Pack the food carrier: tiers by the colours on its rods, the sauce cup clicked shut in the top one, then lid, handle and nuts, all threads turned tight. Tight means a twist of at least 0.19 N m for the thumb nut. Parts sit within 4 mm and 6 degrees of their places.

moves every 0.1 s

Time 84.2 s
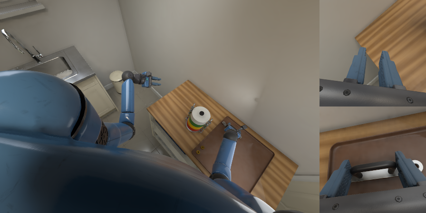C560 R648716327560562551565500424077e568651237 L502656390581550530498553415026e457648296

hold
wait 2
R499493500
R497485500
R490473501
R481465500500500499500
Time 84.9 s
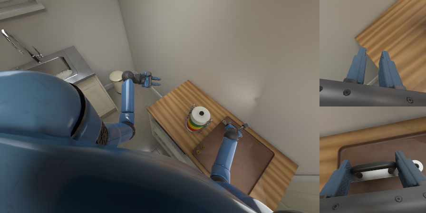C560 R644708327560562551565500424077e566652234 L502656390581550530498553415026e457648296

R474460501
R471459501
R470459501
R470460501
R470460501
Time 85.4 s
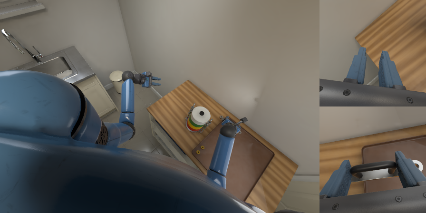C560 R628686327560562551565500424077e559653226 L502656390581550530498553415026e457648296

R469460502
R468460502
R467461501
R464464501
R462466502
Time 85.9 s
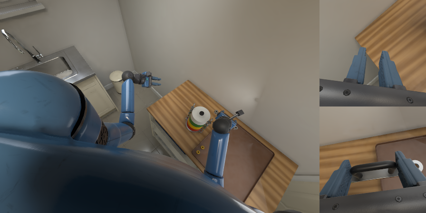C560 R609665327560561551565499424077e558653223 L502656390581550530498553415026e457648296

R460470502
R458474502500500499500
R456480503
R457486503
R467493502
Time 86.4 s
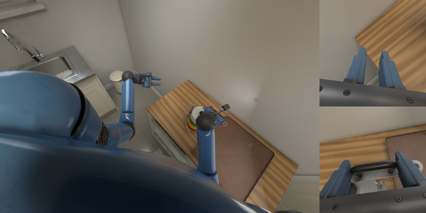C560 R586654328561561551565499424077e557653226 L502656390581550530498553415026e457648296

R479497501
R490499501
hold
hold
hold
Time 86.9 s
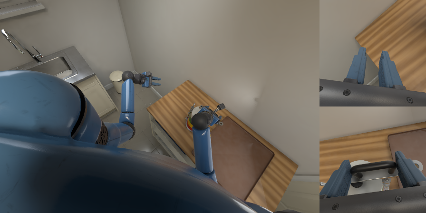C560 R583654328561561551565499424077e556653227 L502656390581550530498553415026e457648296

R496500505
R491500510
R486499515
R483499519501500501500
R486500517
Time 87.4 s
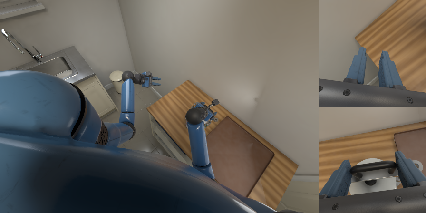C560 R577654335561561551564500423077e555653234 L502656390581550530498553415026e457648296

R490500512
R494503506
R498508501
R500511499
R500513499
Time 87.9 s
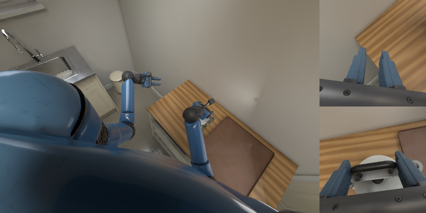C560 R574658338561561551564500423077e554652236 L502656390581550530498553415026e457648296

R500514499
R500512499
R500508500
R500504500500500500510
R500501500500500500509
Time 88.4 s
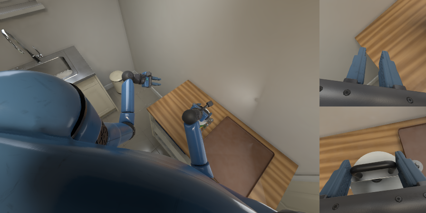C560 R574662338561561551564500423077e555653234 L502656390581550530498553415026e457648296

hold
hold
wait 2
R500500499
hold
hold
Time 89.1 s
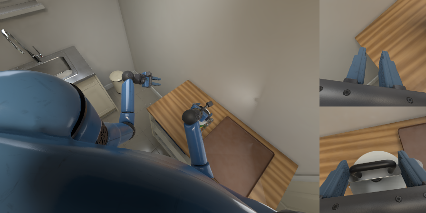C560 R574663338561561551564500424086e555653234 L502656390581550530498553415026e457648296

hold
R500492501
R500483501
R503472500500501501500
R509466498500504503460
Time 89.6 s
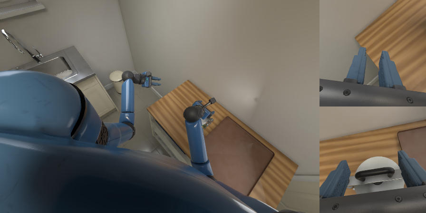C560 R575654338560562550563501423086e554652236 L502656390581550530498553415026e457648296

R522477491499510508460
R535495484498515512460
R540512480498518514500
R540523478499520515500
R539529477499522515461
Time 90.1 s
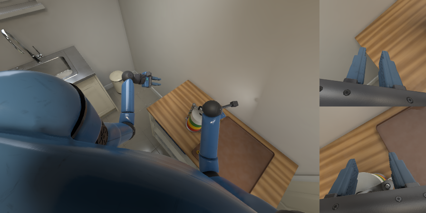C560 R595657328556577530534511407048e558651241 L502656390581550530498553415026e457648296

R538530476499522515500
R535531477500522515500
R534533479500522515500
R533534481500522515500
R532535482501522514500
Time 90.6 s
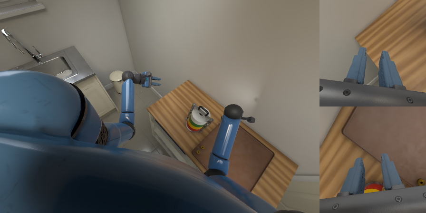C560 R614676317539592509489514402031e564651242 L502656390581550530498553415026e457648296

R531537484501522514500
R530537484501522514500
R528536481502523514500
R527536479502525514500
R524534477502525514500
